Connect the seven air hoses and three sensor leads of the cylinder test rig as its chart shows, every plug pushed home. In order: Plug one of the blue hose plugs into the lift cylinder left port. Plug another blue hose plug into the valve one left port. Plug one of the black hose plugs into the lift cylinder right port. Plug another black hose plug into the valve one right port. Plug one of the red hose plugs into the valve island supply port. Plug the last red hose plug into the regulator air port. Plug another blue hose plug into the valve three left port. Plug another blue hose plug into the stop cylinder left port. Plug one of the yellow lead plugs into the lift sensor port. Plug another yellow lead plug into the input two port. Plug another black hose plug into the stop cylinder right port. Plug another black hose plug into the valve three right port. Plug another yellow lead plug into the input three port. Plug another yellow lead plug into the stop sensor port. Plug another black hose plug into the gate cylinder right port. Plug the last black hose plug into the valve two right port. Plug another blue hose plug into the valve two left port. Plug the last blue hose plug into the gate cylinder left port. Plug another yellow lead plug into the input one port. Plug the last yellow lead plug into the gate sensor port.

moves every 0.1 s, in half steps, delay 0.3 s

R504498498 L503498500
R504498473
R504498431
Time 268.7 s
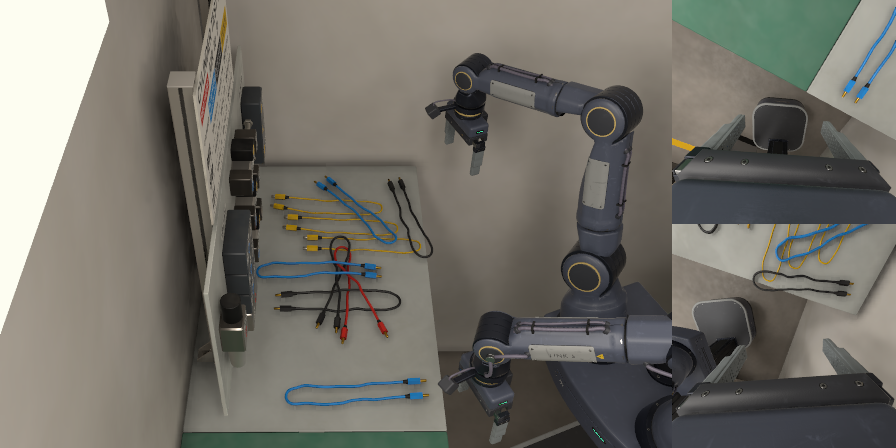C545 R573814619500600500461500592110e633744569 L568839463500600500461500592110e638752441

R503496400
R503496394
R503498397
R502500396
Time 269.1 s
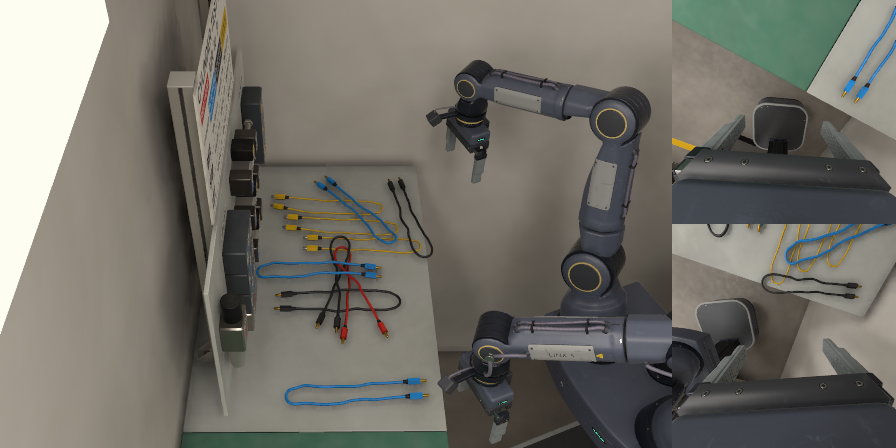C545 R573814610500600500461500592110e636743567 L568839464500600500461500592110e638752441

R503498394
R504498396
R504498396
R503498394e513502497
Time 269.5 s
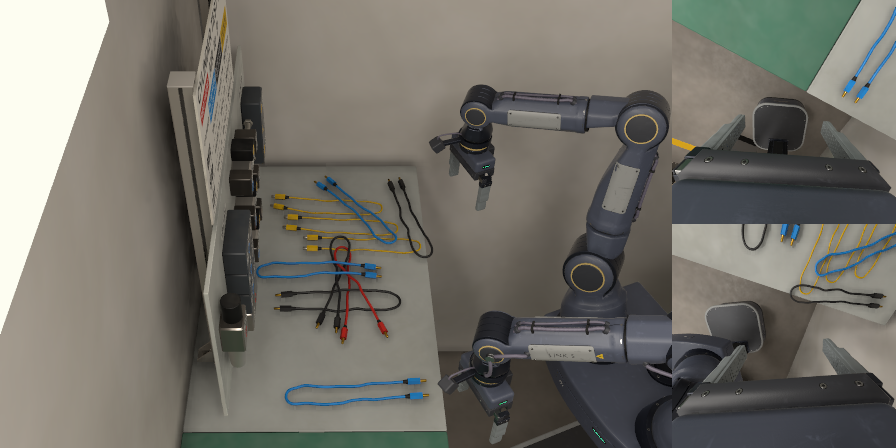C545 R573814588500600501461499592110e646743564 L568839463500600500461500592110e637752441

R503498394e506500499
R503500397e498500506
R503498410e491500511
R502498424e487500510
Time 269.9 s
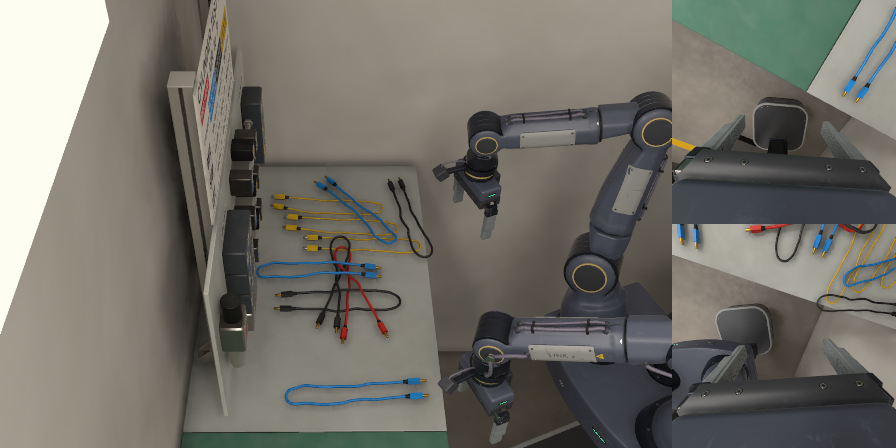C545 R573814566500600501461499592110e651743563 L568839463500600500461500592110e637752441

R502498440
R501500460
R503498477
R502498488
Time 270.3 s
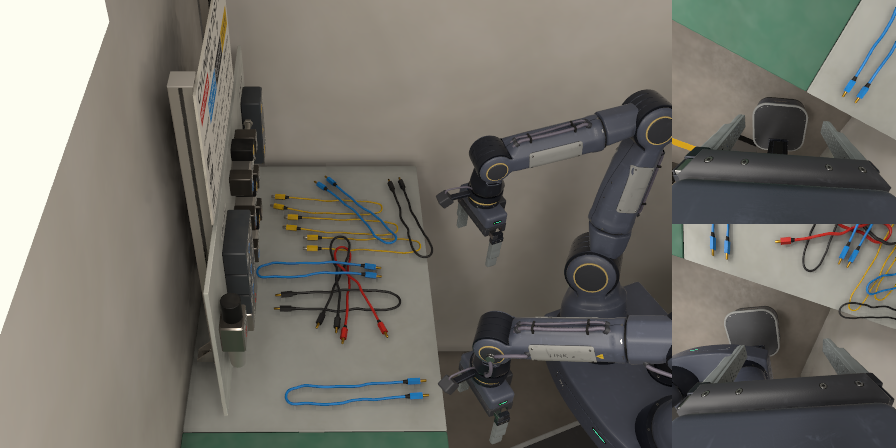C545 R573814548500600501461499592110e649743565 L568839463500600500461500592110e637752441

hold
R501500498
hold
hold
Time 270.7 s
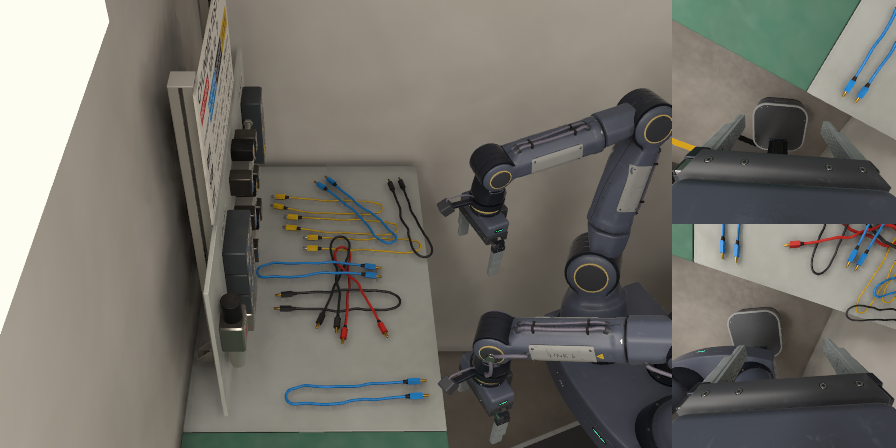C545 R573814543500600500460500592110e648743566 L568839463500600500461500592110e638752441

R503498500
hold
hold
R506496499
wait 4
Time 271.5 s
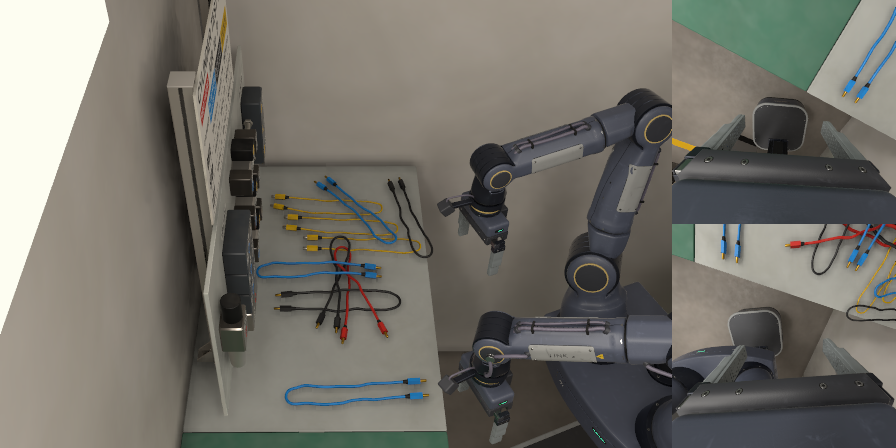C545 R574814543500600500461500592110e648743566 L568839463500600500461500592110e638752441

R503490500e497490500 L503490500e500490500
R503474500e497476500 L503474500e500476500
R503458500e500462500 L503458500e501462498
R503448500e500458500 L503448500e503456500
R503446500e500456500 L501446498e503456500
R503452500e498458499 L501452498e500456500
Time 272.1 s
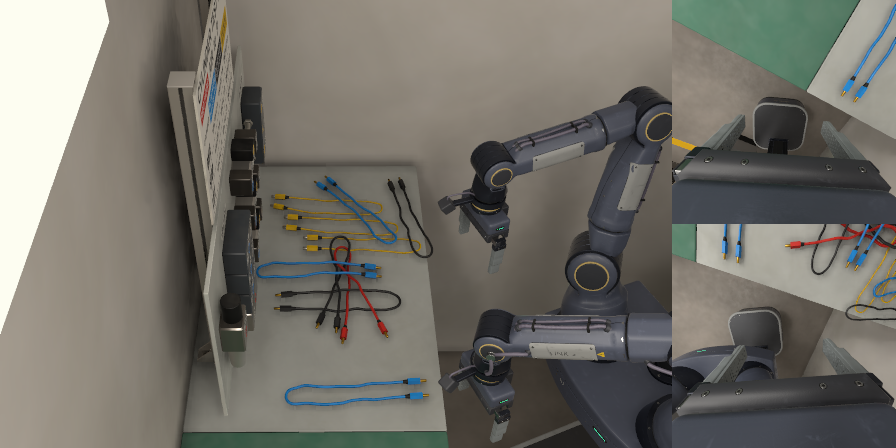C545 R574811543500600500460500592110e648741566 L568836463500600500461500592110e638749441

R503456500e497456500 L503456500e500458500
R503458500e497456500 L503458500e500458500
R503456500e497456500 L503456500e500456500
R503458500e497456500 L503458500e500458500
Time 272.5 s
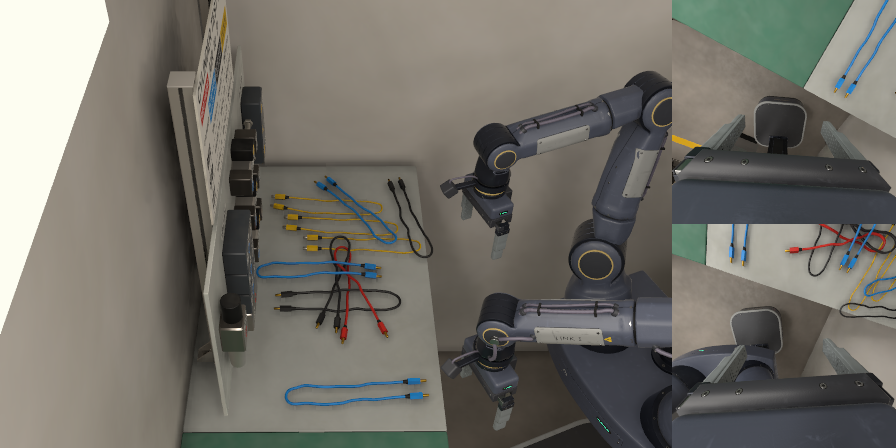C545 R574801543500600500460500592110e648732566 L568826463500600500461500592110e638740440

R503462500e497456500 L503464500e497458500
R503478500e497468500 L503478500e494470501
hold
hold
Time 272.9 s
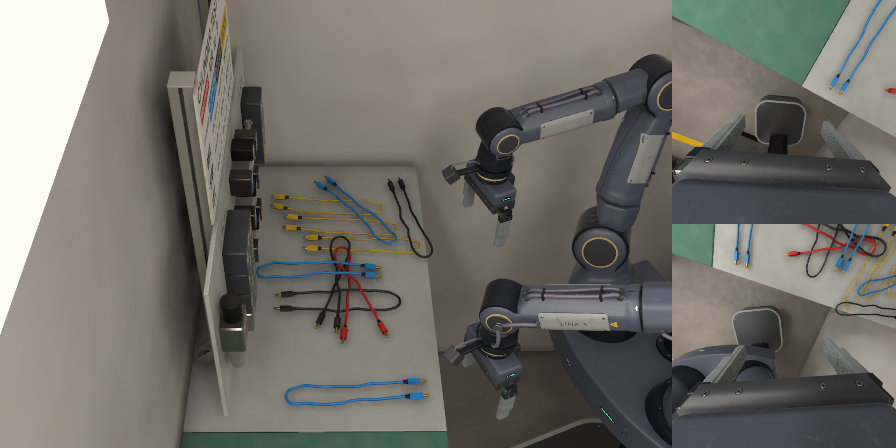C545 R574792543500600500460500592110e648723566 L568817463500600500461500592110e638731440

hold
hold
hold
B501497498
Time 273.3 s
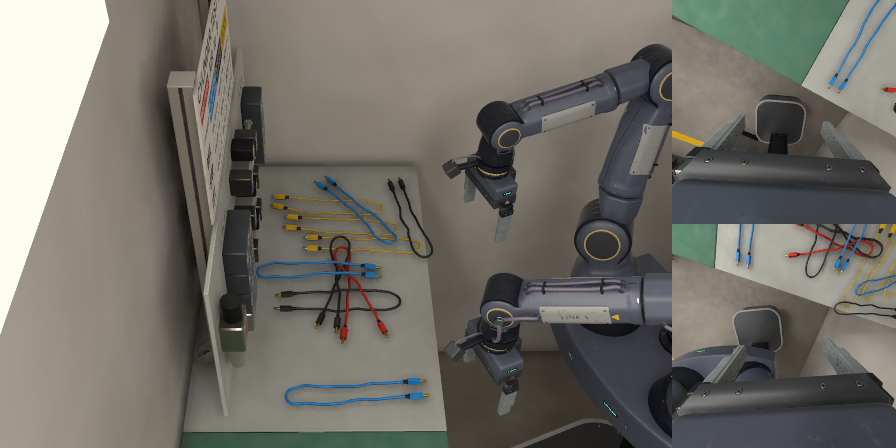C545 R574789543500600500460500592110e648719566 L568814463500600500461500592110e637727441

B504490492
B507479483
B511467474
B514456467
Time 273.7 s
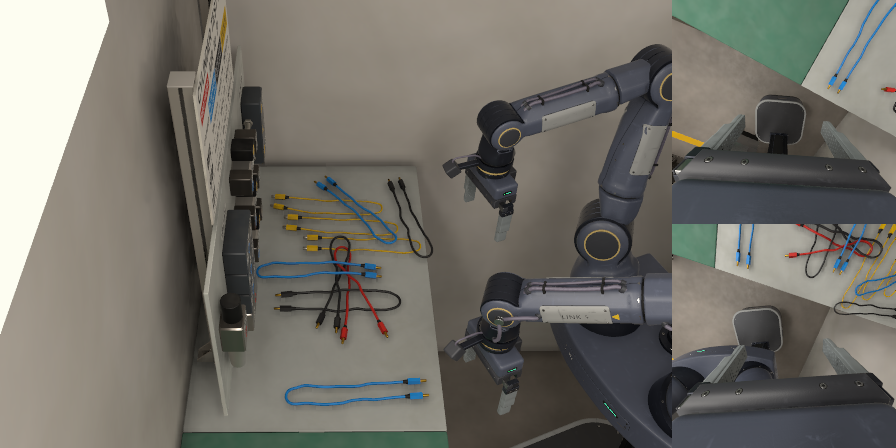C545 R574789544500600500461500592110e648719566 L568814464500600500461500592110e637727441

B517447460
B519442455
B520437451
B520437451
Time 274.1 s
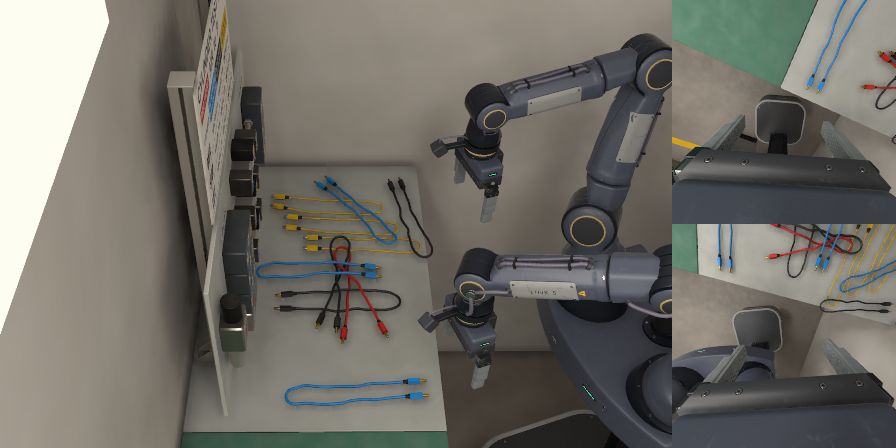C545 R568789560500600500467500594110e643719578 L557814481500600500467500594110e624727453

B519438451
B518440453
B518443456
B516451462
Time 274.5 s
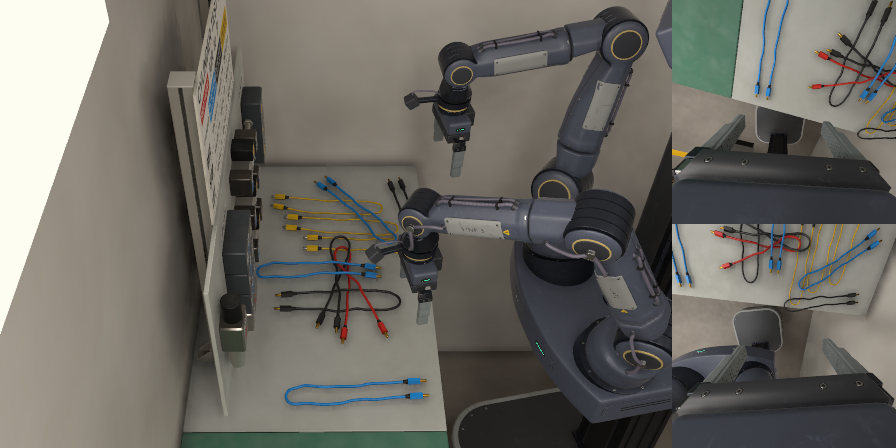C545 R559789595500600500480500598110e636719602 L537814518500600500481500598110e600727481

B513461469
B509472478
B506484488
L502498494
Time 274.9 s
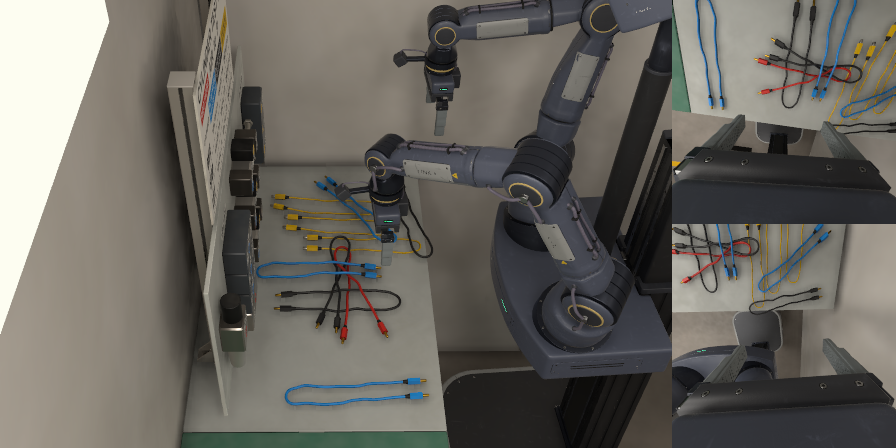C545 R555789628500600500493500600110e633719624 L524814554500600500493500600110e582727509

hold
hold
hold
hold
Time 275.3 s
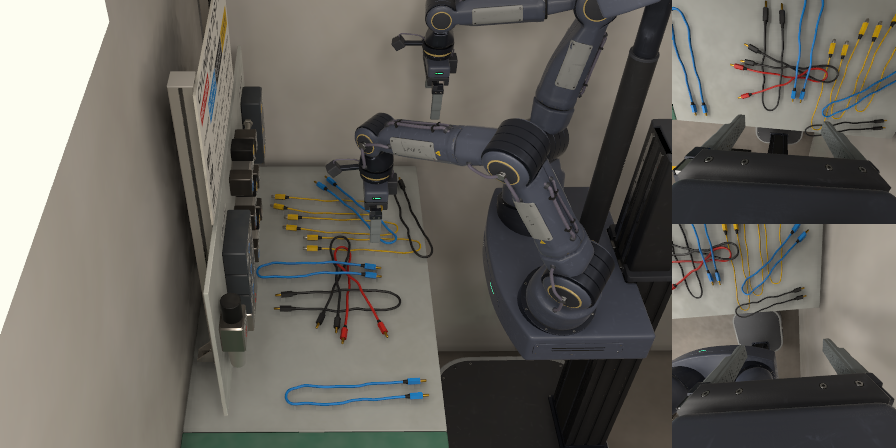C545 R555789639500600500497500600110e633719632 L521814567500600500498500600110e577727519

hold
hold
R498502493500492503460 L503498497500500500460
R493506487499482507460 L504500495500498500460
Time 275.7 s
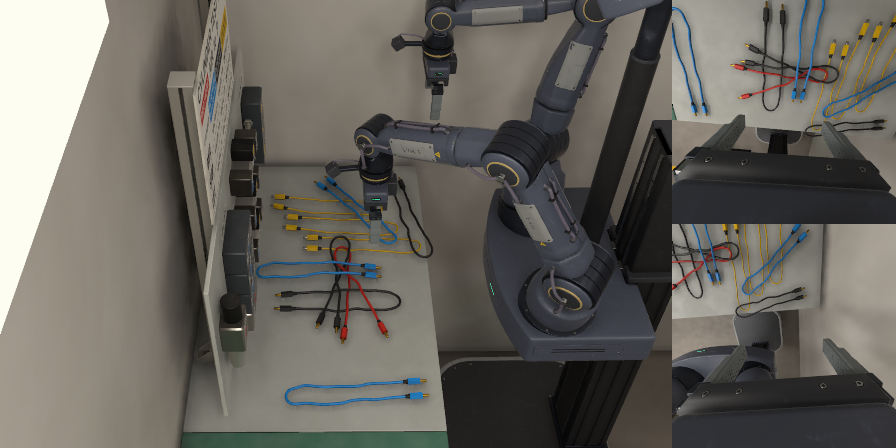C545 R555789639500600500497500600110e633719632 L520814566500600500497500600110e577727519

R488512477498466512460 L506500492500496497460
R484516469497454516500 L510500488501494496500
R480518464495446519460 L510500485501494496500
R480516464494446521460 L512500482501492496460
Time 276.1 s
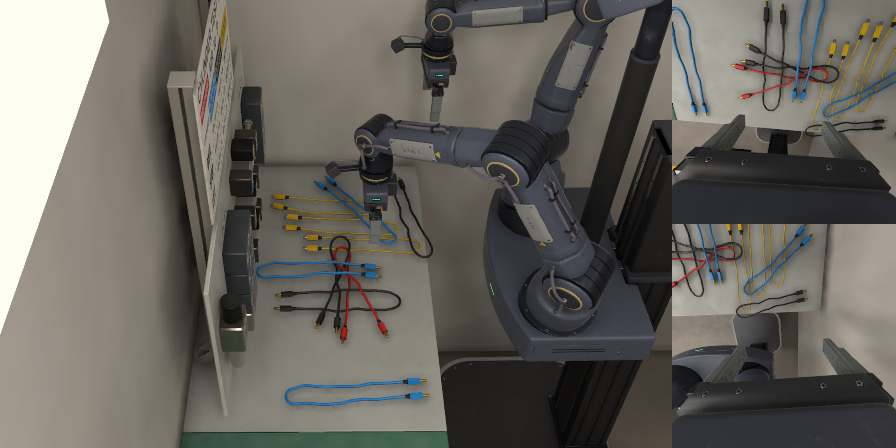C545 R554790637498600500491500600110e633719632 L521814566500600500497500600110e577727519

R480516464491444521460 L515500478499490494460
R482516465489444520460 L516500477501488493472
R482516462486442517461 L519502474502486491500
R482516462486444514500 L520502472502486491500
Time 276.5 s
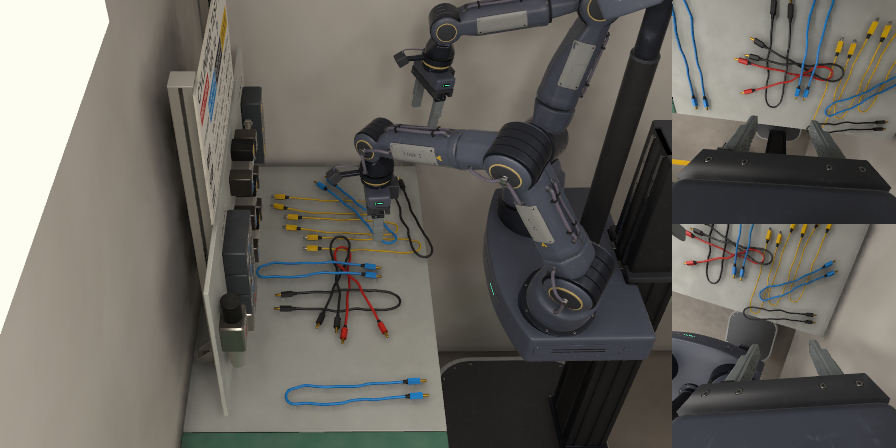C545 R550794631487599494456500590070e635720634 L522814563503600500492500600067e577727518

R479518460487444513500 L522502469502486491500
R478520457486442512500 L522502466502484488500
R480518458487444507500 L519502469503484490500
R478518457488444506500 L521504471503486490500
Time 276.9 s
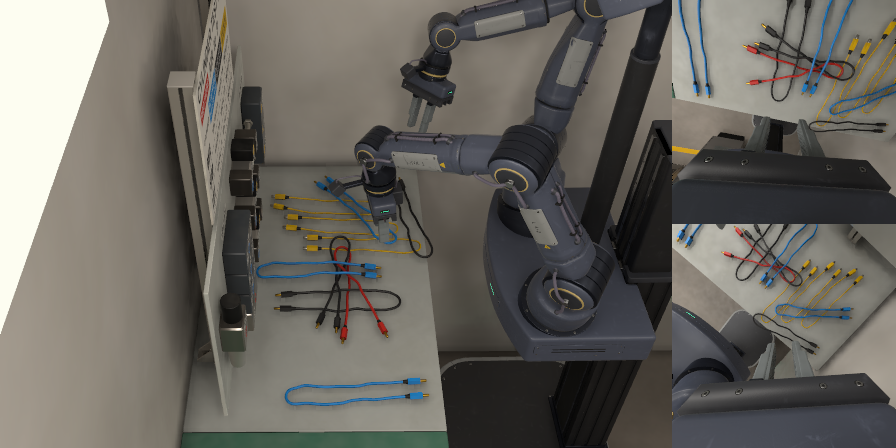C545 R546797623481596478424500565020e633720638 L526815558509600502483500599039e579726515

R478520454489442504500 L519504469502486491500
R478524454492444501500 L519502469502484491500
R476528453493446499500 L519502469503484490500
R474534453494446498500 L520502472503486490500
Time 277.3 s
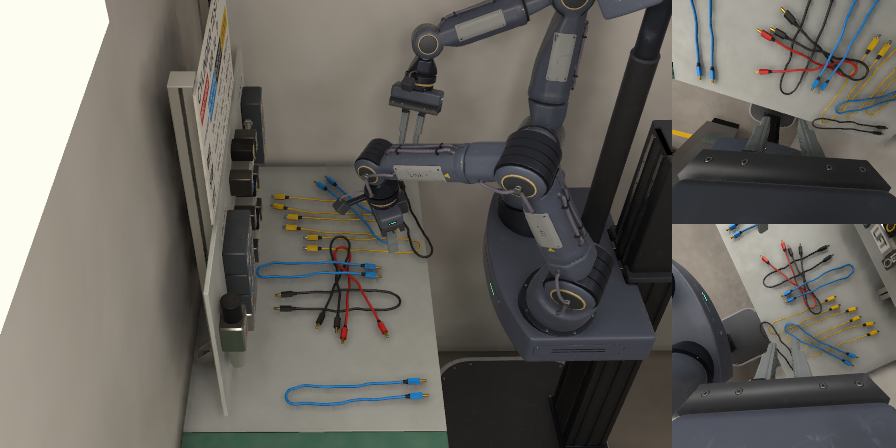C545 R540802614488592462404499529020e621721645 L530816552516599505472500596039e580725510

R472538455494446498500 L517504473502486491500
R473540457494448498500e391542520 L517504473502486491500
R474542459494450498500 L519504474505486491500
R476546460494452498500 L519504474505486491500
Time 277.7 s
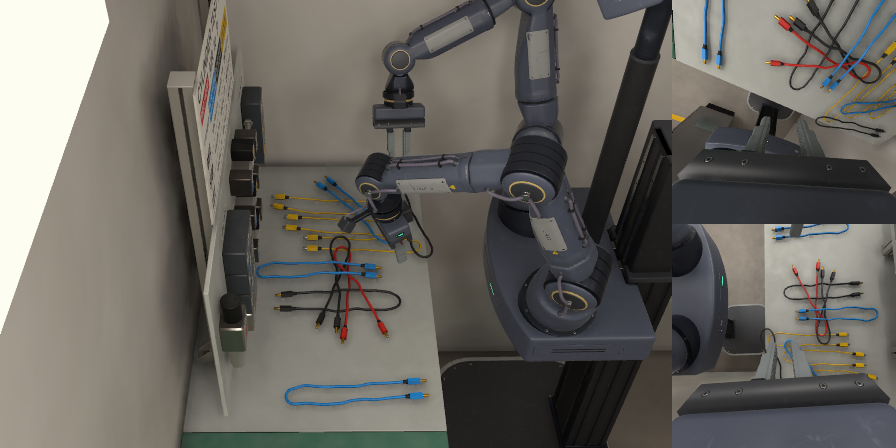C545 R535808605506589455401500488020e600724651 L533817546522597509461500592039e582725507

R479546460494452498500 L517504475503486493500
R479546462493452497500 L516504474502486491500
R478548464491450495500 L517504475505484491500
R475550464492450494500 L516504474505484491500
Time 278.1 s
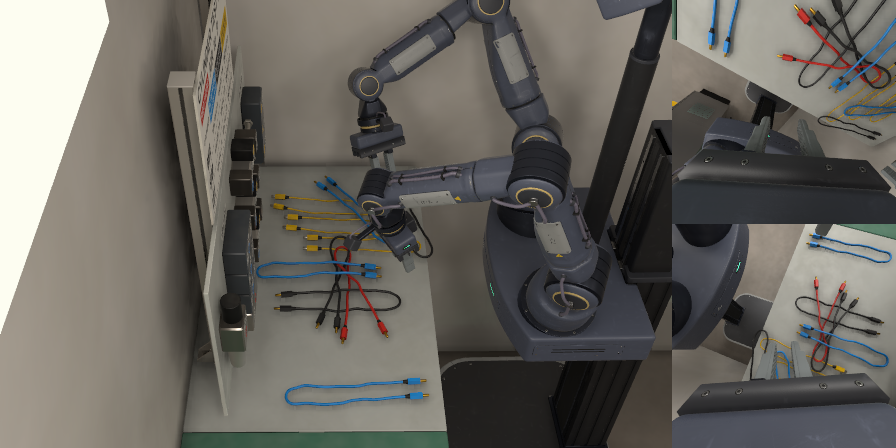C545 R529818596525587457412501452020e578734654 L536818540527595514452501588039e584725504

R473548463492452494500 L514504476505486491500
R472546462492450491500 L518506478505486491500
R470546463492448488500 L515506481505486494500
R470546463492450488500 L512504482505486494500
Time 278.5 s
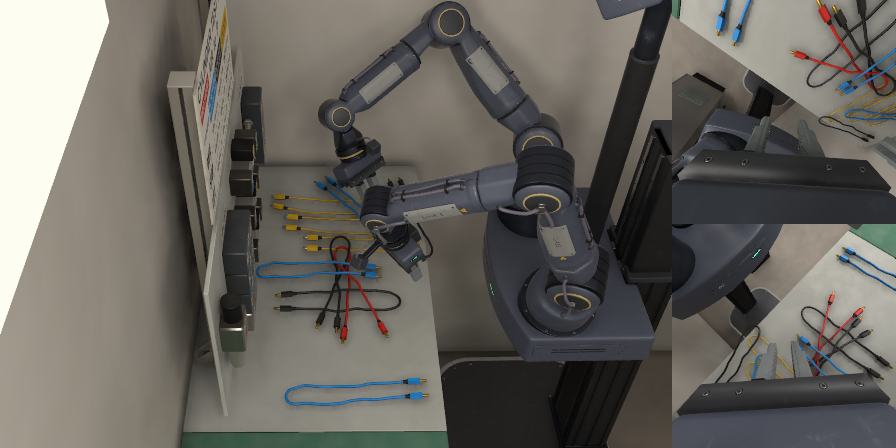C545 R523828588542583465435501424020e558747649 L539819535531593520443501582039e585725501

R478554467493456487500 L511502483504488495500
R486556473496464486500 L511502486504490495500
R496538486499480492500
L504500498
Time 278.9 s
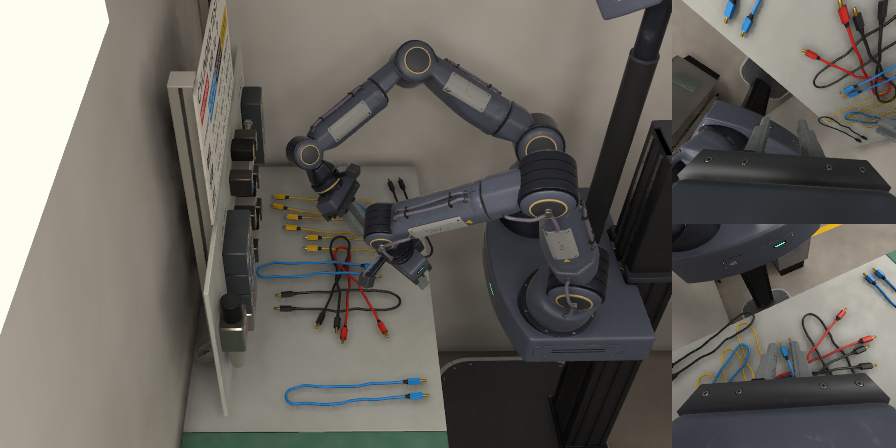C545 R517838580560577479468499405020e541765636 L542820531534590527434502576039e586725498

hold
R502498501
R500500500500500500500
hold
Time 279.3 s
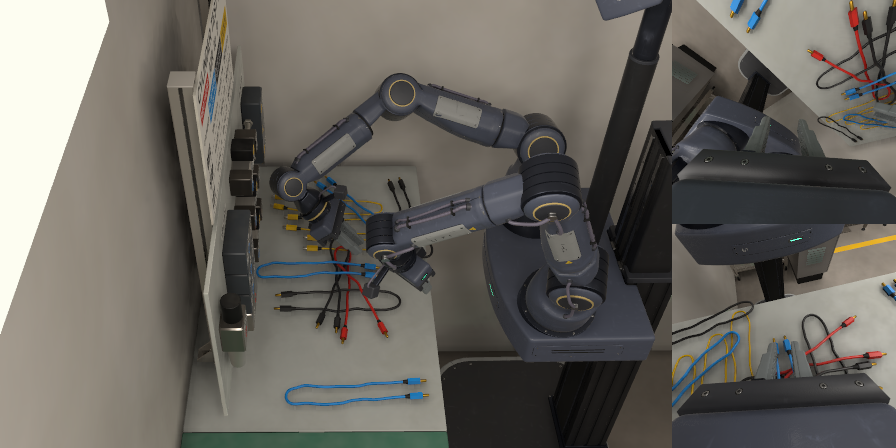C545 R515846577568573488484499401020e535776627 L543821529534589530431502573039e587725497

R504514498500498497500 L504500498500498500500
R507542495499492492500 L505500497501496498500
R508556493500490490500 L505500494503496497500
R508544493501494493500 L504500495501496498500
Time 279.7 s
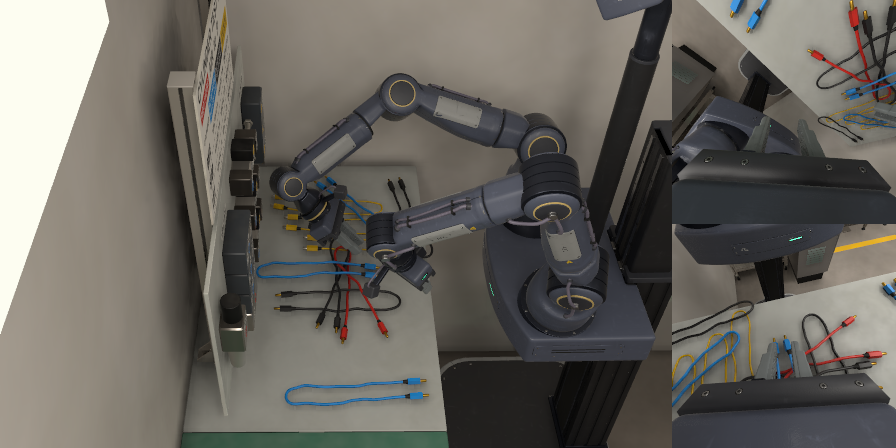C545 R514846577568573488484499401020e535777627 L543821529535589530431502573039e587725497

R507524498501496496500 L504500498
R504510501500498497500
hold
hold
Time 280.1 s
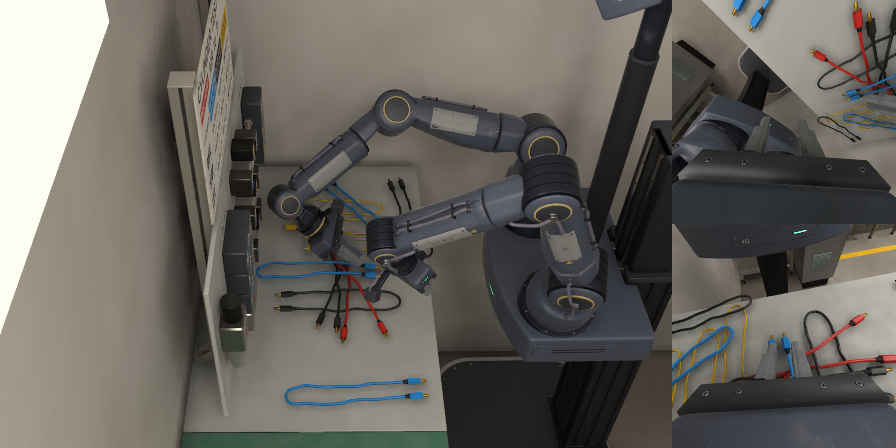C545 R515855575572569492489500401020e533785622 L544821528535588532429503571039e587725496

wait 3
R502500501 L504498501
hold
hold
L502498501
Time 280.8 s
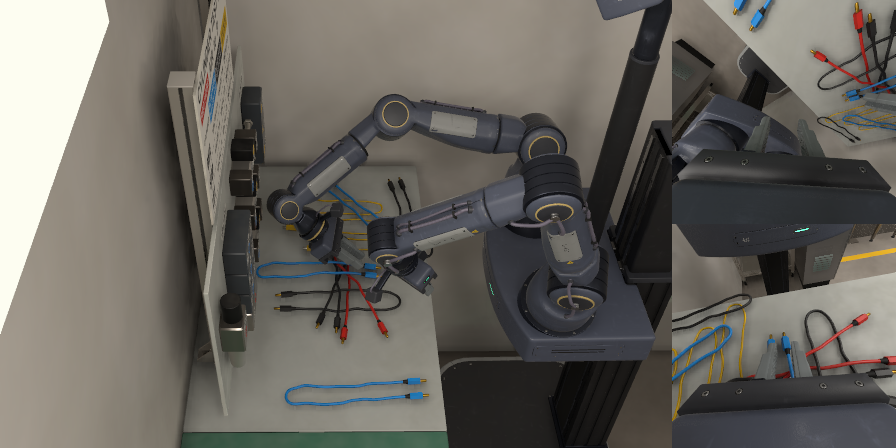C545 R516856575573568492490500401020e532787621 L544821528535588532429502570039e587725496

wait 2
R506502499501496506500
R510508498502492514500
R515516494501488521500
R518522494500486526500
R519528495501488521500
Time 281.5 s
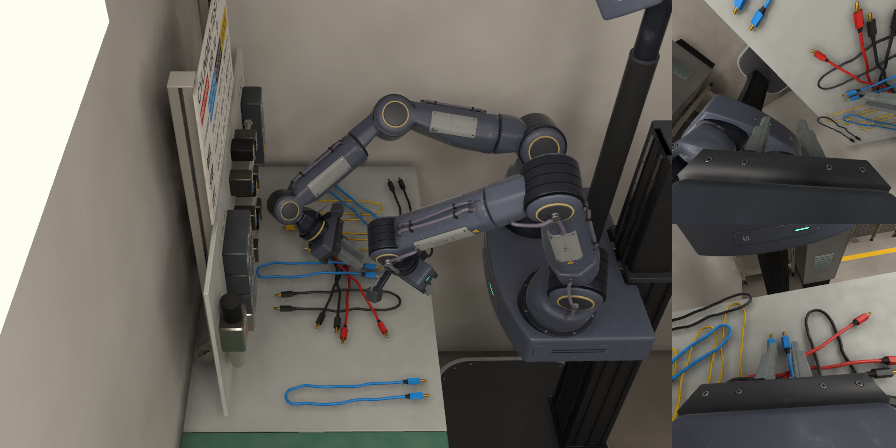C545 R516857575572569493491500400020e532786622 L544821528535588532429502570039e588725496

R520530498502494514500
R516526500499498507500
R510516500
R504506501
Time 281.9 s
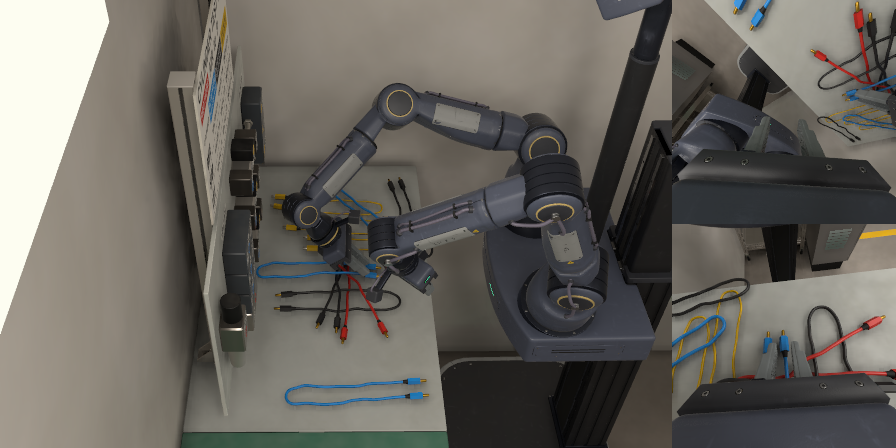C545 R519862574561579500499500400020e534780623 L544821528535588532429502570039e588725496

hold
R502500501500500500480
hold
hold
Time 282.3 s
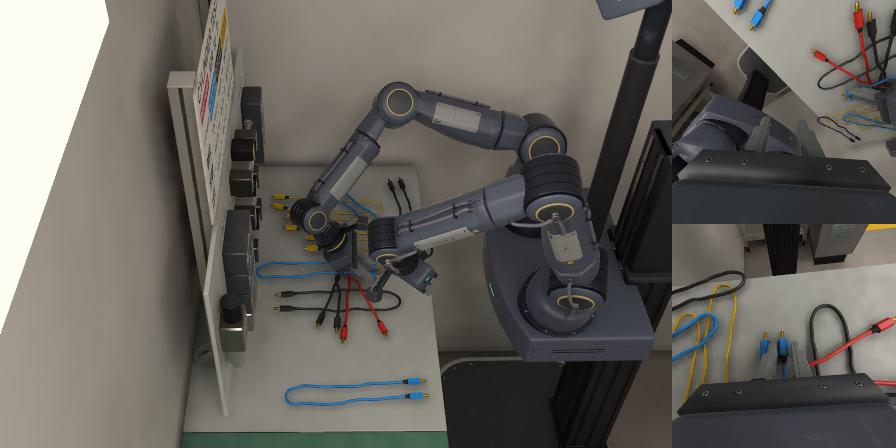C545 R521866574559581500500500400020e534780623 L544821528535588532429502570039e588725496

hold
hold
hold
hold
hold
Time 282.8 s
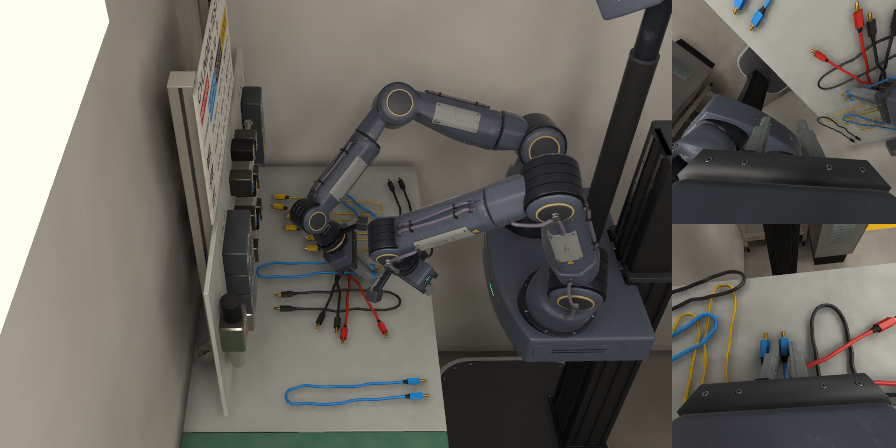C545 R521866574559581500500500400014e534780623 L544821528535588532429502570039e588725496

R503484500 L500500503
R503468500500502500500 L499502504501498498500
R501440496502512501500 L498504506503496500500
R499416492502526501500 L495508509504496498500
R497400487502540501500 L494510511503494497500
R497394485503550500500 L490512515503492497500
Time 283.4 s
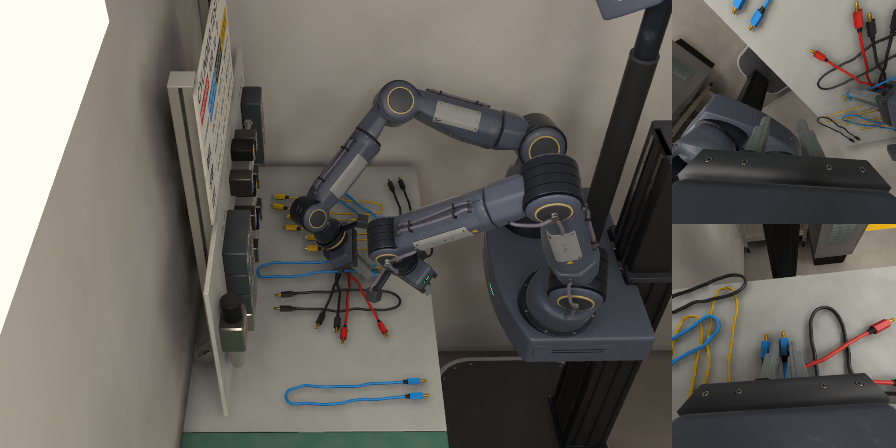C545 R521863574559581500500500400013e534778624 L544821528535588532429502570039e587725496

R497390482503554500500 L488514518504490498500
R496386479503554500500 L487518520505490497500
R493388479503554500500 L484520523505488497500
R493390479503552500500 L483522525507486495500
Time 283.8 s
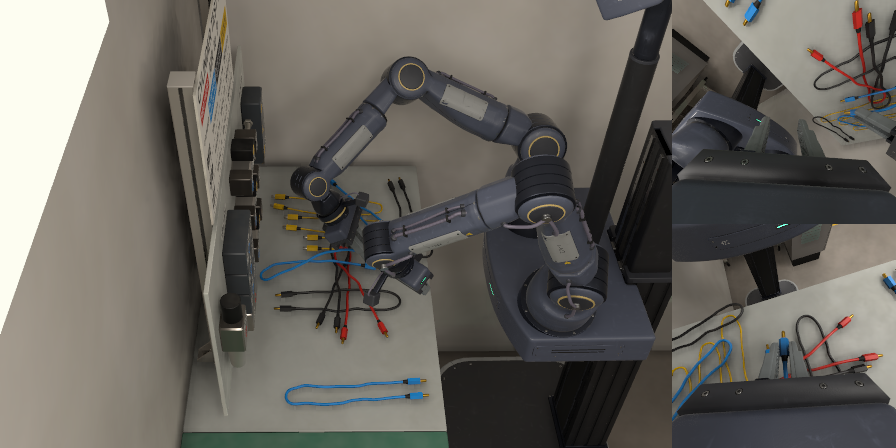C545 R520844571556582486474501404013e540765630 L542823530535587536426502567039e584726497

R493390479502552501500 L480522525508486496500
R493392479502552501500 L480522525508486496500
R493394479500552500500 L481524526507486498500
R492394478497552500500 L480524528507486498500
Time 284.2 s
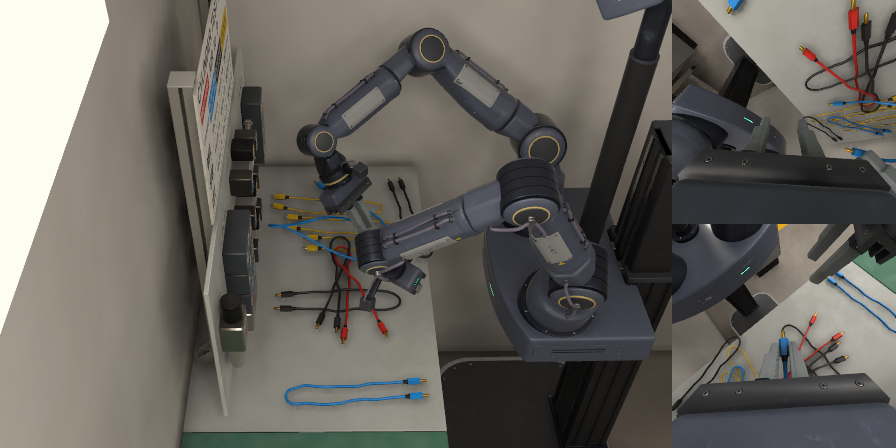C545 R518820567546582467438503421013e549751635 L538828535534584542420502560039e578729498

R490394474496554502500 L479524526507488498500
R489394473495556503500 L479524526507488498500
R490396474495558503500 L479524526507486498500
R492402478493556502500 L481522526507486498500
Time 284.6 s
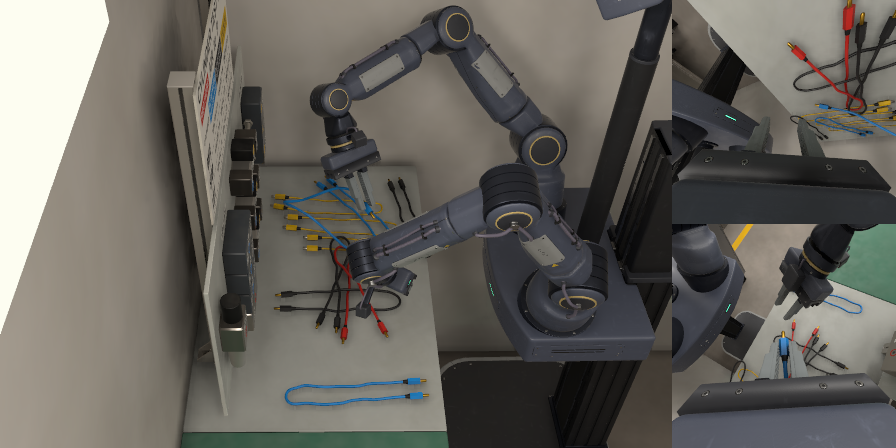C545 R516798562530583452413503450013e561739638 L534833540532581550415501552039e572733499

R495412483492550504500 L480524528506488499500
R499426492493544505500 L479524526504488498500
R501434498495542506500 L480522525504488498500
R502438501495540506500 L483520525503488497500
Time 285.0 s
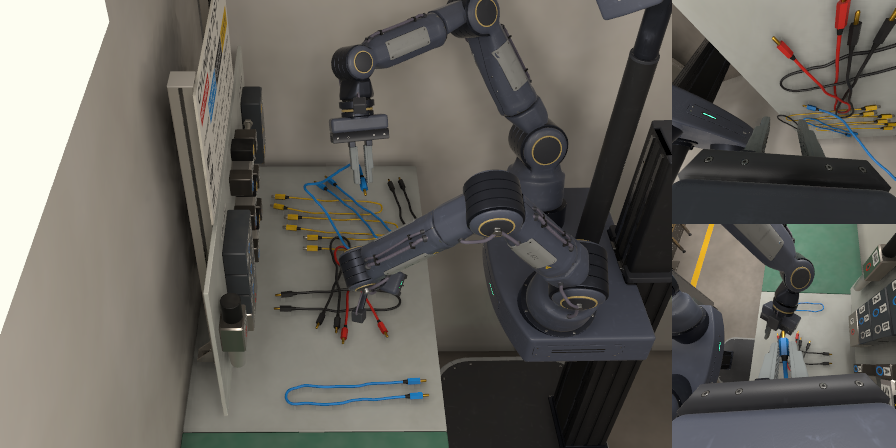C545 R514776557506581441401500489013e574730638 L529838546529577557410501544039e566737499

R503444500495536506500 L484518523503490497500
R503454500498532506500 L487516520503492497500
R503466500499522504500 L487516516503492497500
R503480500499514502500 L489512514501492498500
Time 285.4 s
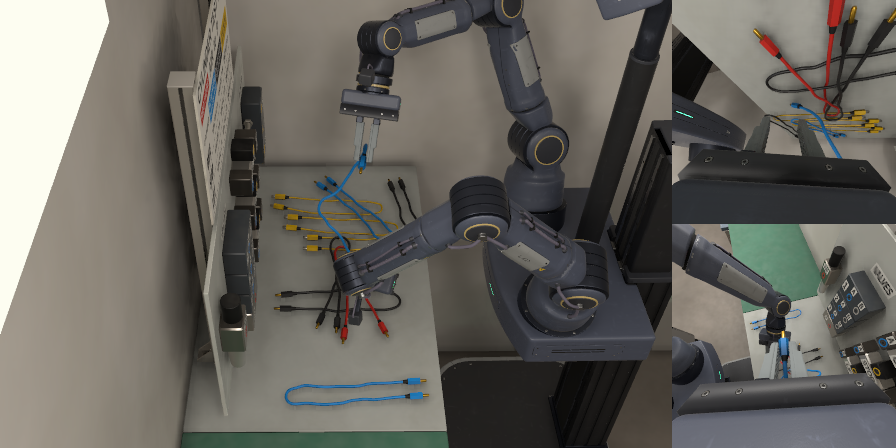C545 R513762556484578439402496520013e585725639 L524843551525575561407502536039e561741501

R502490501500506500500 L493510512501494498500
L495506509502496501500
L498504506502498501500
L500502503
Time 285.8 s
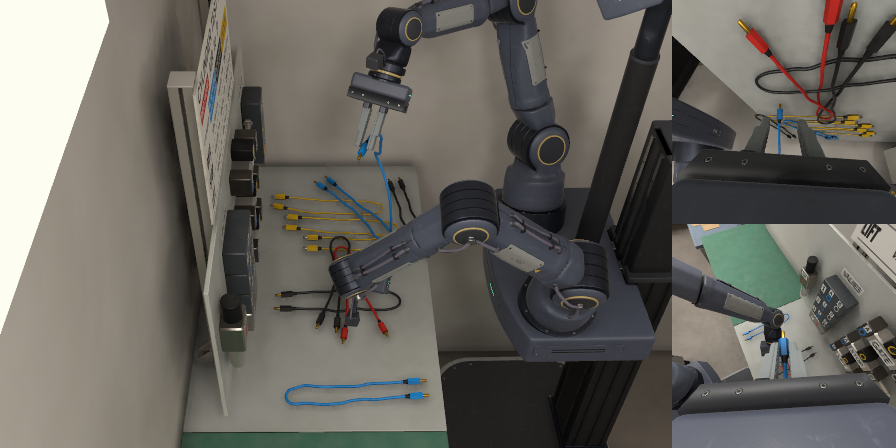C545 R514754556472576442407494537013e591723638 L521847555523574563405504531039e557745502

L502500501500498500500
hold
hold
hold
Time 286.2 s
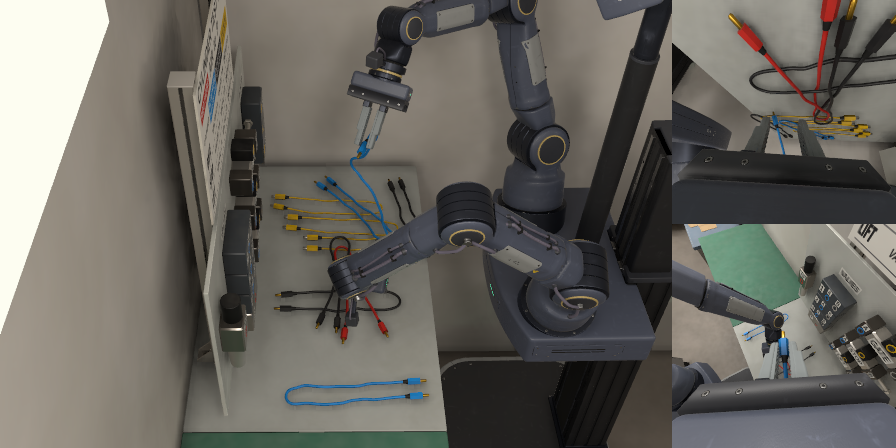C545 R513754556471577442408494538013e591723638 L520848556522573564404503529039e556746502

hold
hold
hold
hold
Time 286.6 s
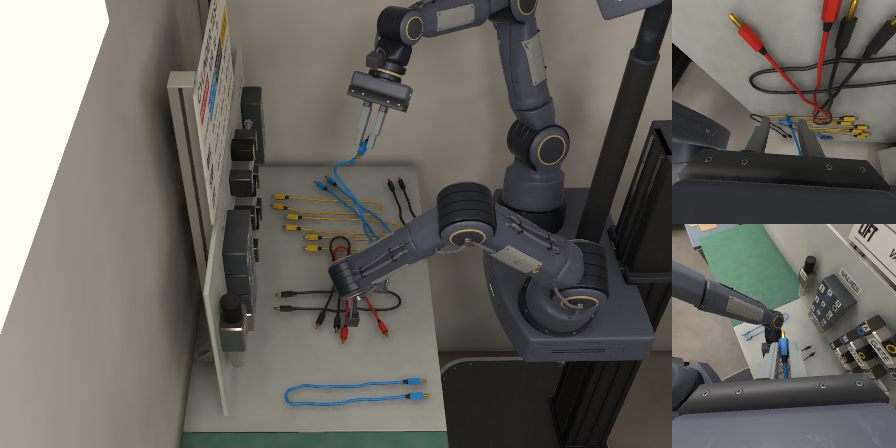C545 R513754556472577442408494538013e591723638 L520848556522573565404503528039e556746502

hold
hold
hold
R503498500
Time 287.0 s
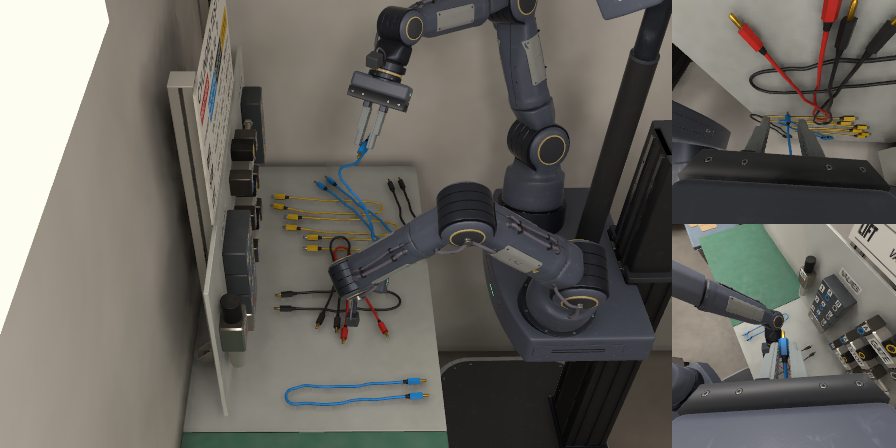C545 R513754556472577442408494538013e591723638 L520848556522573565404503529039e556746502

hold
hold
hold
hold
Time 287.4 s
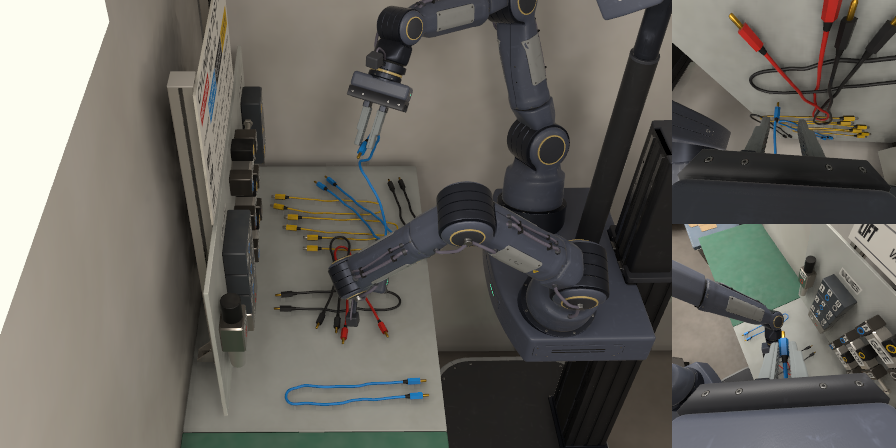C545 R513754556472577442408494538013e591723638 L520848556522573565404503529039e556746502

hold
hold
hold
hold
